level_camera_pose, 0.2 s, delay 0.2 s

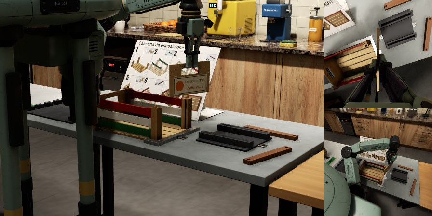R 96 276 1777, 1 100 1, 53 1 -84, 5. Base. Camera 522, 0 24 97, 100 -1 0
R524569694501600501553501416005 B500500500

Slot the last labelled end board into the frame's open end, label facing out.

R513569694500600501575500434000
